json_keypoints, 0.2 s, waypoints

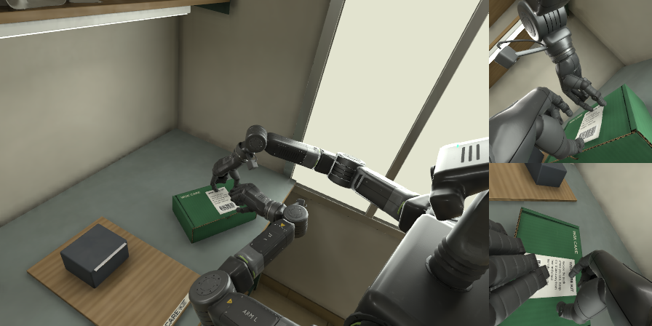R 609 -109 940, -8 -12 -99, 67 72 -14, 30, tips 15 16 124, 15 78 125, 6 43 74, -10 40 66, -22 39 59. L 529 -77 962, 67 16 -73, -74 0 -68, 27, tips 15 -17 125, 15 -74 126, 7 -43 74, -10 -40 66, -22 -39 60. Base. Camera 83 468 1621, 51 -64 -58, -71 -69 14
{"right": {"points": [619.3, -95.0, 1058.9, 592.4, -127.0, 943.7, 626.1, -90.8, 936.6], "thumb": [15.1, 15.6, 124.5], "index": [15.2, 77.8, 125.2], "middle": [6.5, 43.4, 74.3], "ring": [-10.1, 40.1, 65.8], "little": [-21.7, 39.5, 59.1]}, "left": {"points": [448.5, -96.5, 1049.5, 511.6, -77.2, 946.5, 545.9, -77.1, 978.1], "thumb": [14.9, -16.8, 124.9], "index": [14.7, -73.7, 125.8], "middle": [6.5, -43.4, 73.9], "ring": [-9.8, -40.1, 65.7], "little": [-21.7, -39.5, 59.5]}, "base": [0.0, 0.0, 0.000]}

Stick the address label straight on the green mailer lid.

{"right": {"points": [620.2, -94.6, 1048.8, 589.6, -130.3, 935.1, 626.3, -90.9, 925.9], "thumb": [15.4, 16.1, 124.7], "index": [14.3, 87.2, 125.7], "middle": [6.5, 43.4, 74.4], "ring": [-10.2, 40.8, 66.3], "little": [-21.5, 39.5, 59.2]}, "left": {"points": [424.5, -102.0, 1058.8, 488.0, -82.5, 956.4, 520.9, -82.4, 986.5], "thumb": [14.9, -19.8, 124.9], "index": [14.5, -73.7, 125.8], "middle": [6.5, -43.5, 74.1], "ring": [-9.9, -40.2, 65.3], "little": [-21.6, -39.5, 59.6]}, "base": [-0.1, 0.0, 0.000]}
